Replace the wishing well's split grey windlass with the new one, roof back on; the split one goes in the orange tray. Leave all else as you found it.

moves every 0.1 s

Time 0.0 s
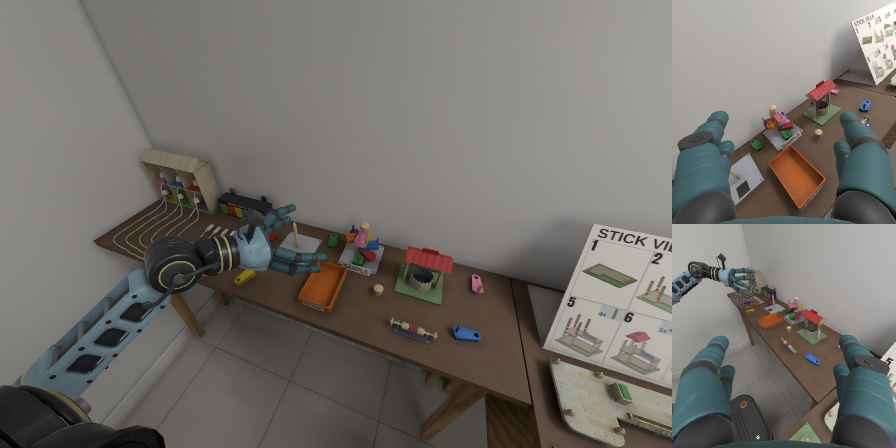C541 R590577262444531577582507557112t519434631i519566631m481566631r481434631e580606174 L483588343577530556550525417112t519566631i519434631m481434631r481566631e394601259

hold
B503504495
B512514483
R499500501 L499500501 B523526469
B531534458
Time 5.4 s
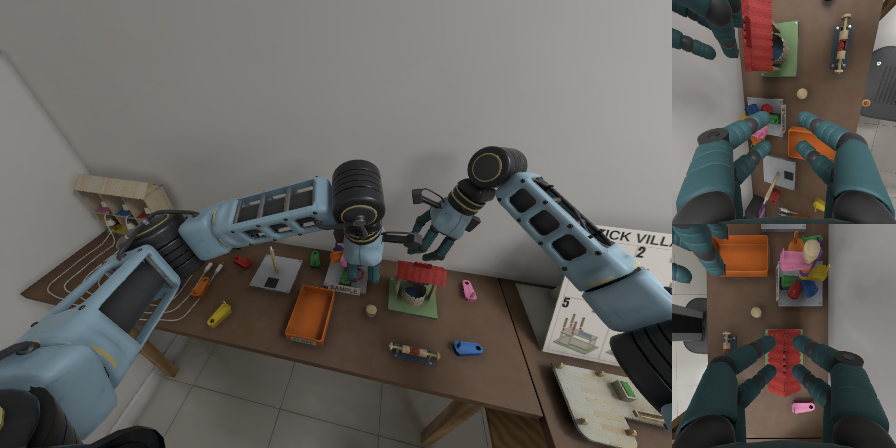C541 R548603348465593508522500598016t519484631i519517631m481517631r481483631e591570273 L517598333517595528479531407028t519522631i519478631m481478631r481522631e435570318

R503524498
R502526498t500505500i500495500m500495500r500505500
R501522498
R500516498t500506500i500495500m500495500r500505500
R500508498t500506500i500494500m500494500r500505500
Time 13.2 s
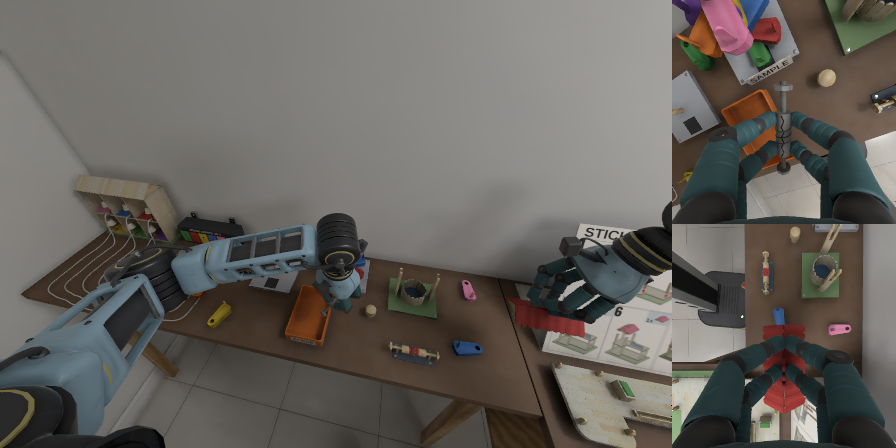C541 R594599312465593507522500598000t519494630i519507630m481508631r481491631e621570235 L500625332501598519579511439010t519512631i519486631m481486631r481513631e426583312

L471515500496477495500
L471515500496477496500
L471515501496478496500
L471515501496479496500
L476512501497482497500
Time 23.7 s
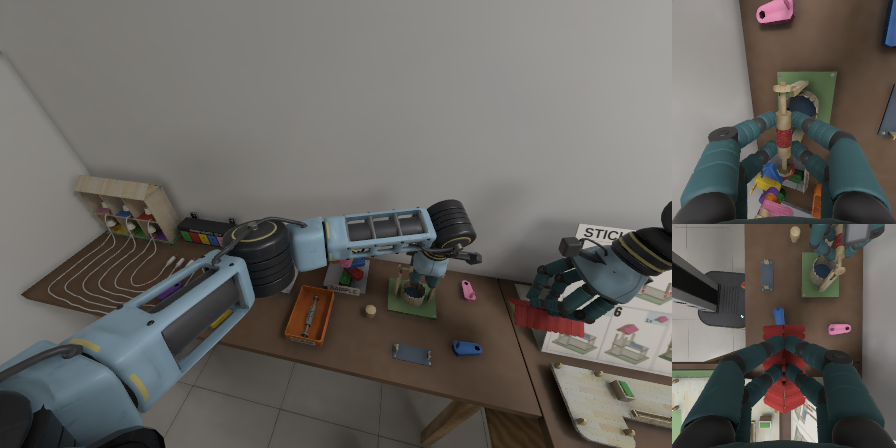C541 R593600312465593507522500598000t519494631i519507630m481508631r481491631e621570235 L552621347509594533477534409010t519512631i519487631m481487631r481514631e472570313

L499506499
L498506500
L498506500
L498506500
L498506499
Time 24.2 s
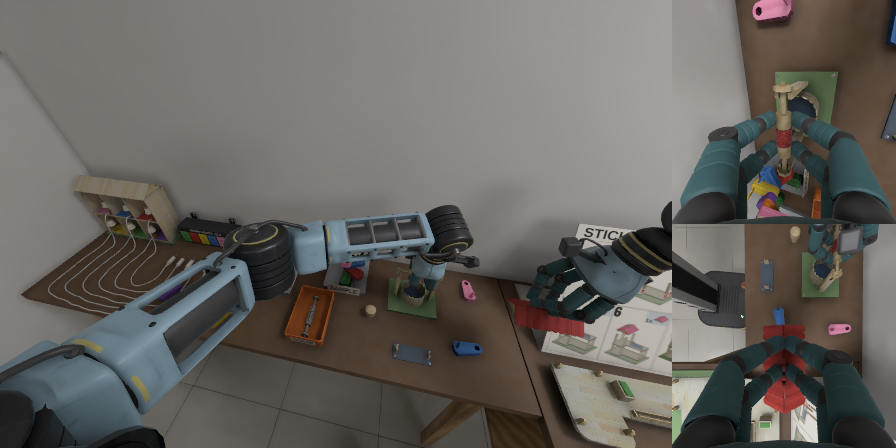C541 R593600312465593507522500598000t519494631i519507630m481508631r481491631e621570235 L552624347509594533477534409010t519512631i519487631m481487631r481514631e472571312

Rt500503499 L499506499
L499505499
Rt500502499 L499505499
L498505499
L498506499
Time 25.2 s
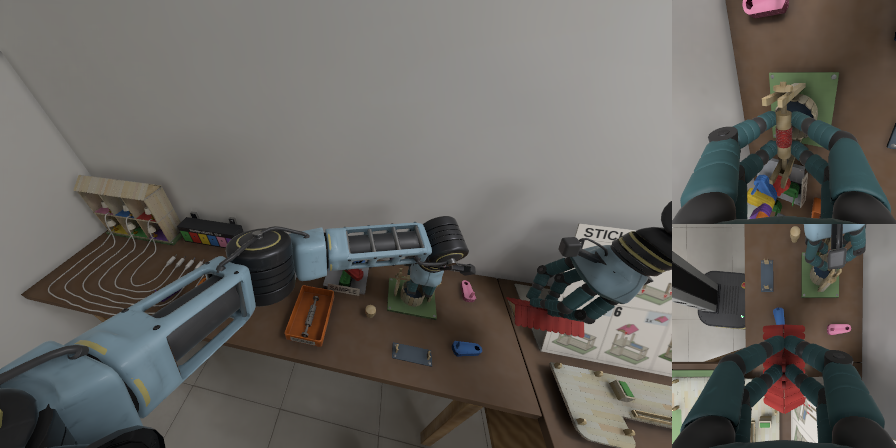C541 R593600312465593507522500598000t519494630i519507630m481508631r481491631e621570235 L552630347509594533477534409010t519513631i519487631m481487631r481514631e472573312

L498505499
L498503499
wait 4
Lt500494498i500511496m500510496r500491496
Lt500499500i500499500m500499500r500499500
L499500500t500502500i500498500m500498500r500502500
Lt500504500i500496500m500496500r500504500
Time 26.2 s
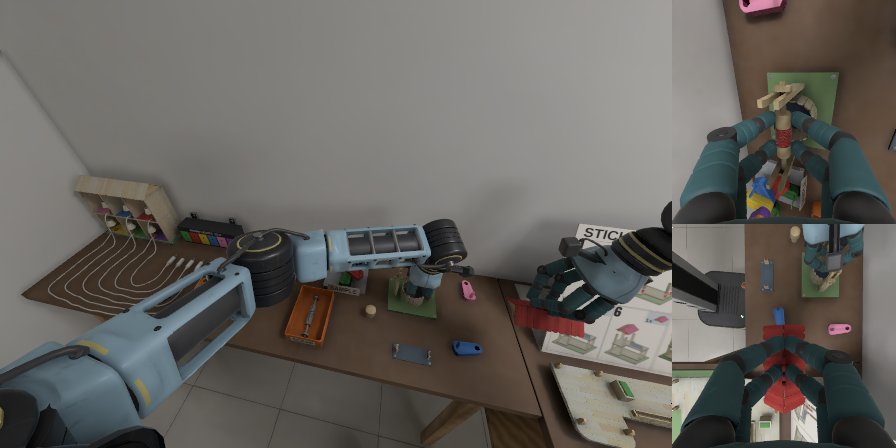C541 R593600312465593508522500598000t519494630i519507630m481508631r481491631e621570235 L552631347509594533477534409013t519514631i519484632m481485631r481515631e472574311

Lt500508500i500493500m500492500r500508500
Lt500508500r500508500
Lt500505500m500495500r500505500
Li500498499
hold
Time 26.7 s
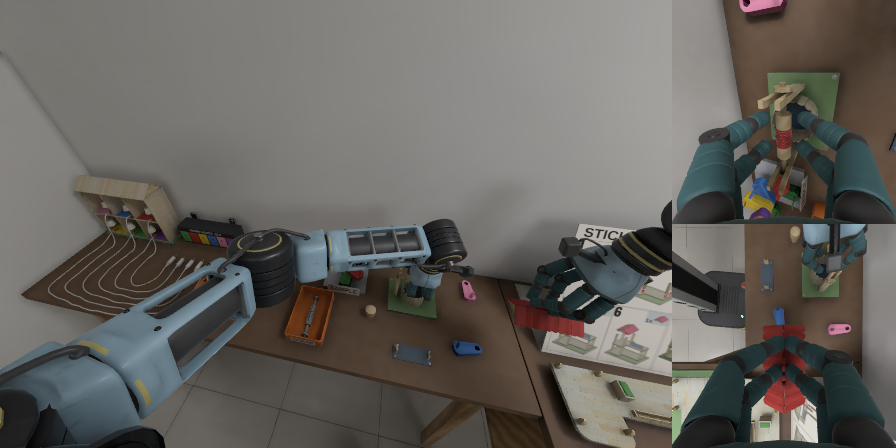C541 R593600312465593507522500598000t519494630i519507630m481508631r481491631e621570235 L552631347509594533477534409028t519522631i519478632m481478631r481522631e473574311

hold
L498494497e500502500
L497484494
L496471489
L495459485
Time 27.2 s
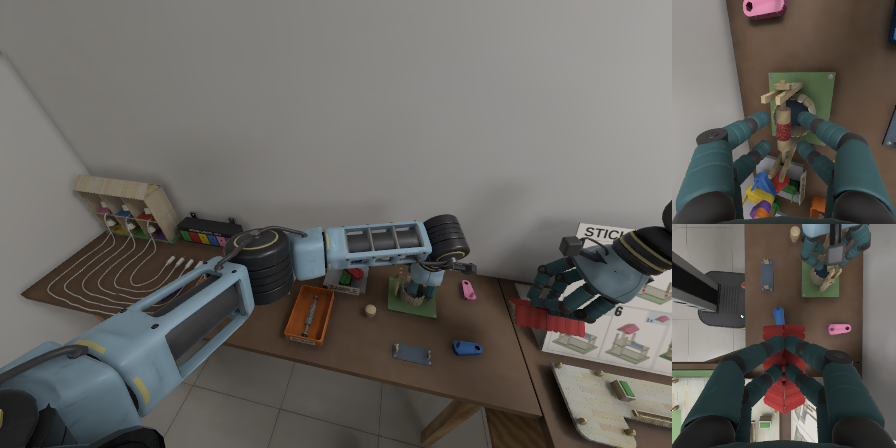C541 R593599312465593507522500598000t519494630i519507630m481508631r481491631e621570235 L552626345509594533477534409028t519522631i519478631m481478631r481522631e471573312

R494499502 L488454480t500512500i500488500m500488500r500512500
R486500509500500499500 L476454477499500499500t500524500i500476500m500476500r500524500
R474500518500500498500 L461463475499500498500t500534500i500466500m500466500r500534500
R462500528500500497500 L447474475498500497500t500531500i500468500m500468500r500532500e450503511
R454500534500500496500 L439484475497500497500t500520500i500476500m500475499r500524500
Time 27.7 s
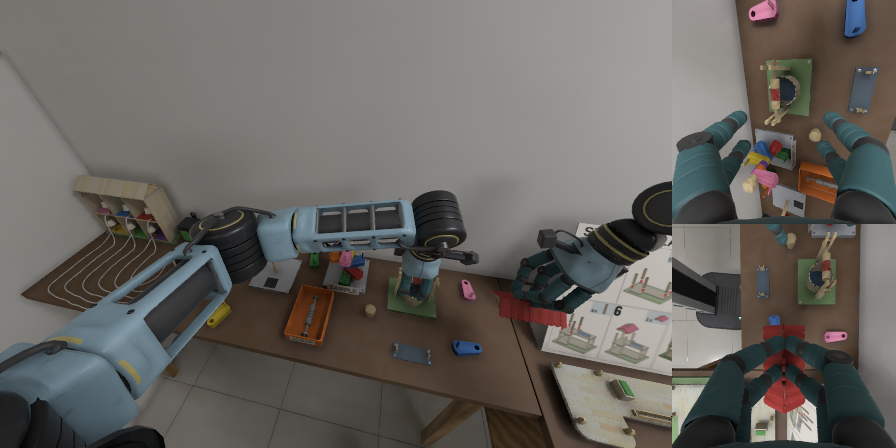C541 R586600317466594507522500598000t519494630i519507630m481508631r481491631e618572242 L540609336512594533477535409090t519554632i519448632m481449632r481552632e458568318

R451500536500501496500 L436488475497500497500t500512499i500486499r500514499
R450501536500501496500 L437490475497500498500
R450500536500500497500 L438490475497500498500
R450500537500500497500 L445491477497500498500
R450501537500500497500 L455493482497500498500i500499500
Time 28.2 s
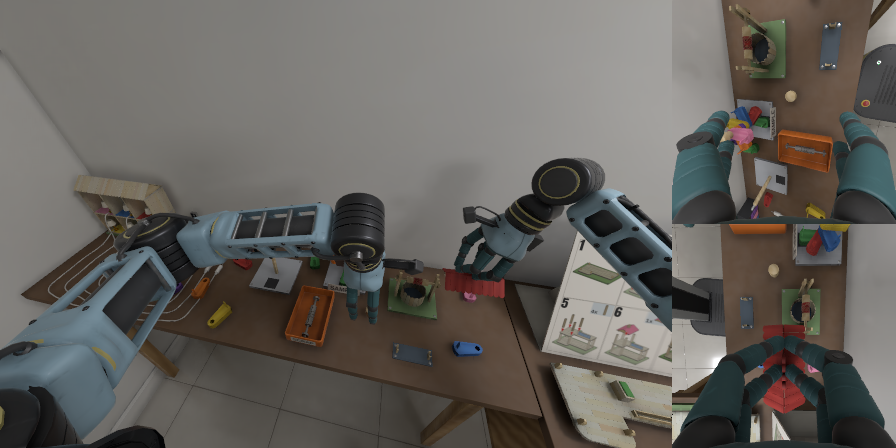C541 R566601334471596506522501598000t519494630i519507630m481508631r481491631e605572261 L514605326517594530479533408112t519566631i519435631m481434631r481565631e431571317

R451504536500500496500 L470495487
R454509534
R464514527501500497500
R478519516
R491518507
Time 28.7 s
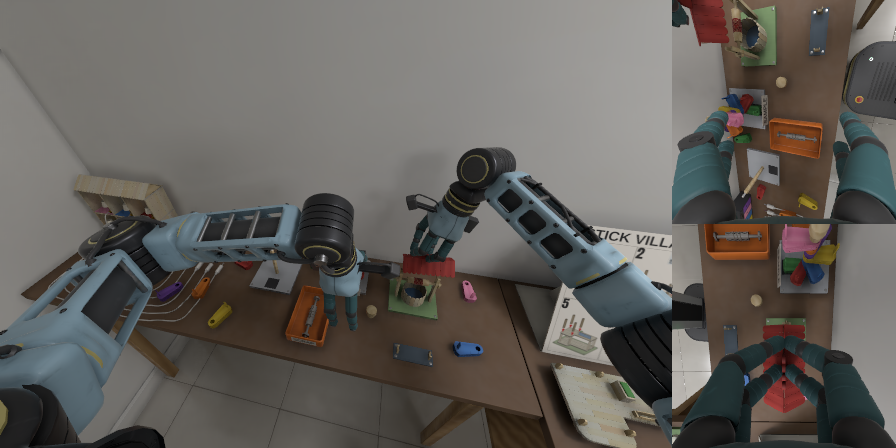C541 R549605347475597504522501598000t519494630i519507630m481508631r481491631e589569275 L507603323517594528479531407112t519566631i519434631m481434631r481565631e424570315

hold
hold
hold
L499500499
Ri500497499
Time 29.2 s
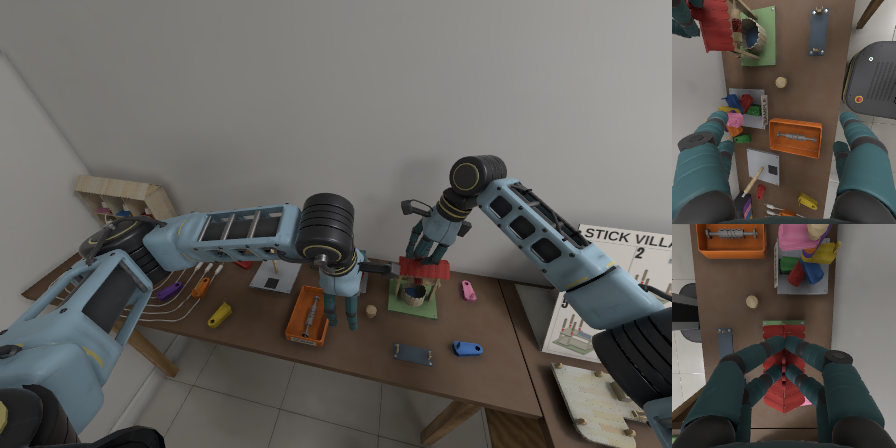C541 R548608348476597505522500598000t519494630i519507630m481508631r481491631e588571275 L507603323517595528479531407112t519566631i519434631m481434631r481565631e424570315

R500501498
R500503498
R501505498499501501500
R501506498
R500505499
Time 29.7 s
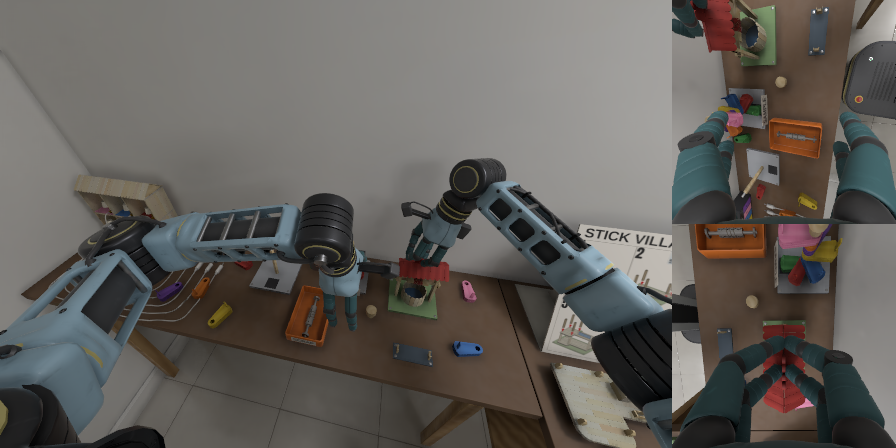C541 R548610348475597505523501597000t519494630i519507630m481508631r481491631e588572274 L507604323517595528479531407112t519566631i519434631m481434631r481565631e424570315

R497504499
R496502499
R496501499
R497501499501500501500
R500503499501500502500
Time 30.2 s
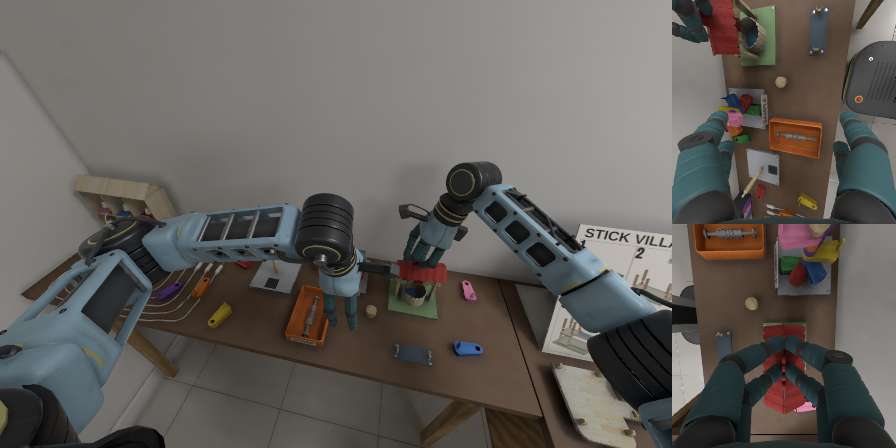C541 R547611348475597505523501597000t519494630i519507630m481508631r481491631e588572275 L507604323517595528479531407112t519566631i519434631m481434631r481565631e424570315

R502504498501500504500
R505504498501500506500
R506504497502500508500e511505493
R505503498502500507500
hold
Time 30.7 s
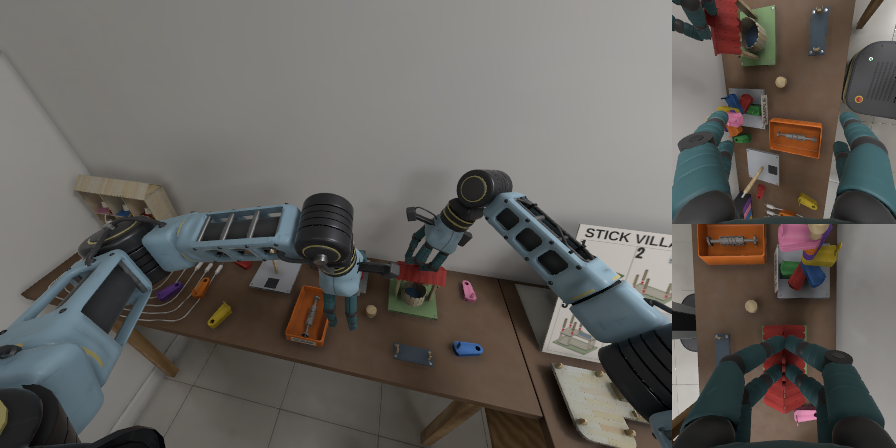C541 R548613348466594507523501597000t519494630i519507630m481508631r481491631e591574272 L507603323517595528479531407112t519566631i519434631m481434631r481565631e424570315

hold
hold
Rm500496498r500504498
Rt500497500i500501500m500501499r500500499
Rt500490501i500509501m500508500r500493500
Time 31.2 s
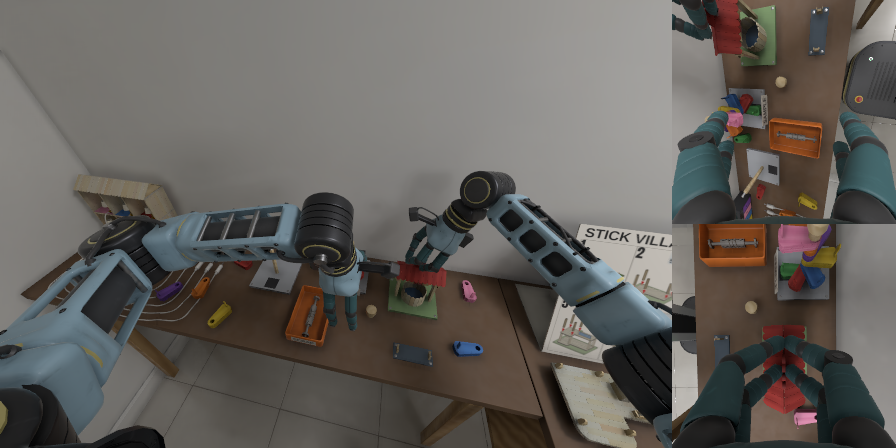C541 R548613348465593507523501597000t519493630i519507630m481508631r481491631e591574272 L507603323517595528479531407112t519566631i519434631m481434631r481565631e424570315

Rt500487501i500512501m500511500r500489500
Ri500511500m500511500
Rt500494500i500507500m500507500
hold
Rm500501500
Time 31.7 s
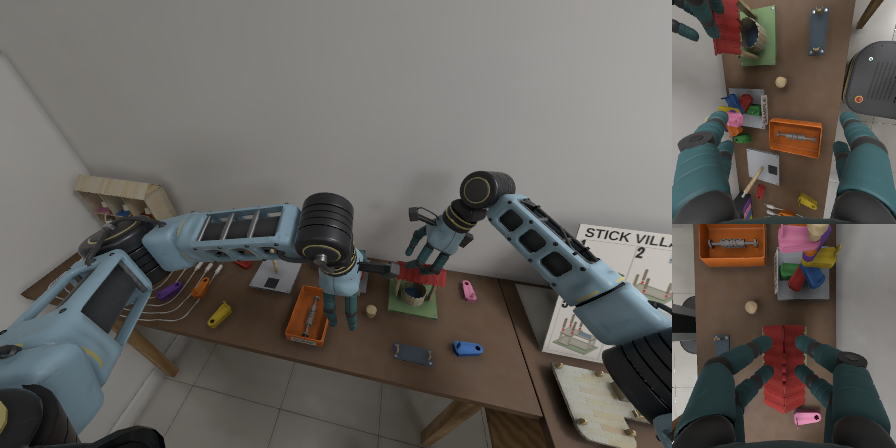C541 R548613348465593507523501597024t519480631i519520631m481520631r481480631e591574272 L507603323517595528479531407112t519566631i519434631m481434631r481565631e424570315

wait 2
R500496498
R500484498
R503471495
R510460484
R518457471t500492500i500508500m500508500r500492500
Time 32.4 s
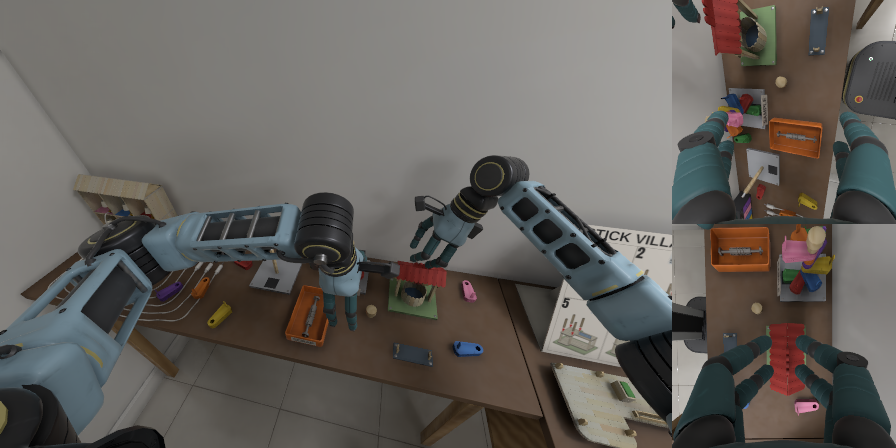C541 R550603345465593508523500597024t519480631i519520631m481520631r481480631e593572271 L507603323517595528479531407112t519566631i519434631m481434631r481565631e424570315

R528463458t500480500i500520500m500520500r500480500
R535471451t500470500i500531500m500531500r500469500
R541481448t500464500i500537500m500537500r500462500
R541487451t500472499i500531499m500530499r500469499
R534492460t500484499
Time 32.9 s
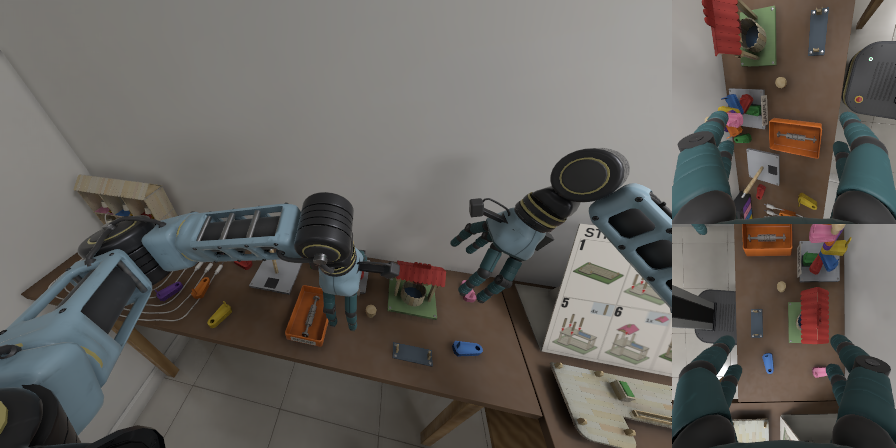C541 R565592325465593509523499597107t519438632i519561632m481560632r481439632e609572257 L507603323517595528479531407112t519566631i519434631m481434631r481565631e424570315

R525495472t500493499
R513497484
Rt500499500i500501500
Rm500501500
hold
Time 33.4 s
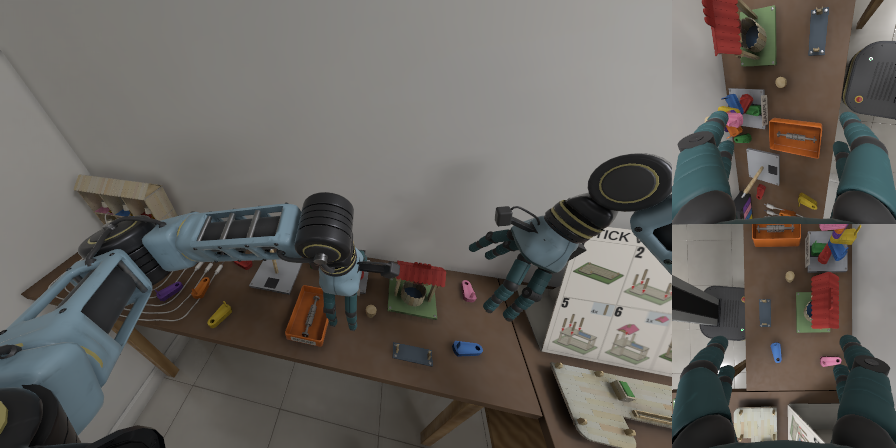C541 R570592320465593508523501597112t519434631i519566631m481566631r481434631e614572250 L507603323517595528479531407112t519566631i519434631m481434631r481565631e424570315

hold
hold
hold
hold
hold
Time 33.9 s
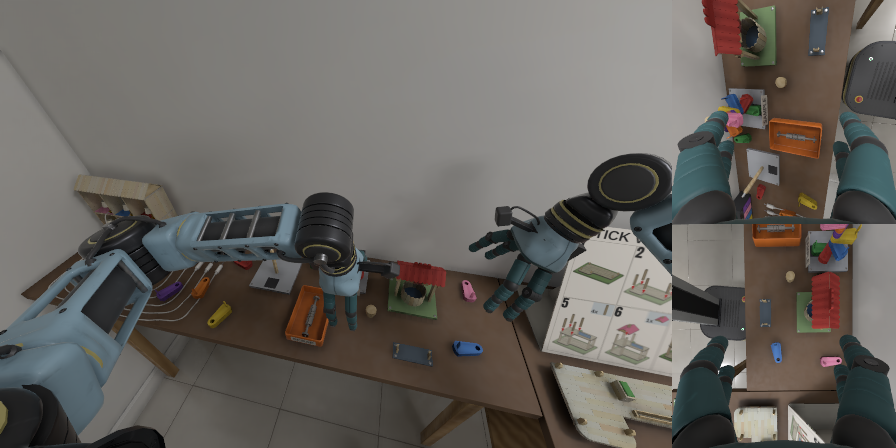C541 R570592320465593507523501597112t519434631i519566631m481566631r481434631e614572251 L507603323517595528479531407112t519566631i519434631m481434631r481565631e424570315

hold
hold
hold
hold
hold
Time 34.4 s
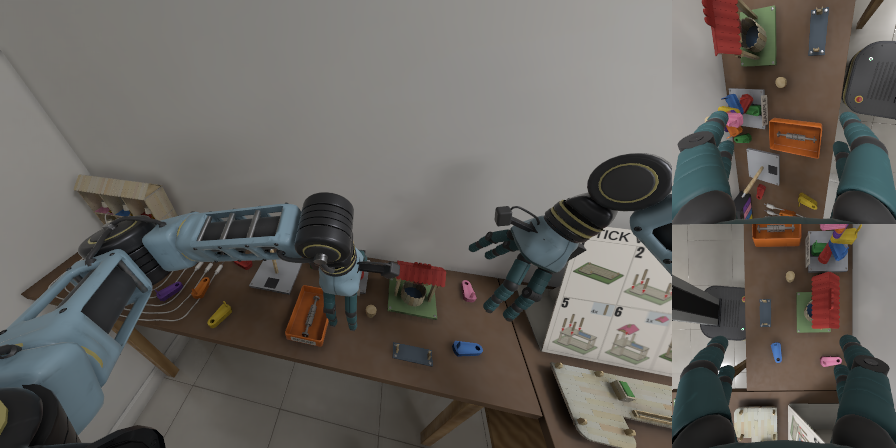C541 R570592320465593507523501597112t519434631i519566631m481566631r481434631e614572250 L507603323517595528479531407112t519566631i519434631m481434631r481565631e424570315

done
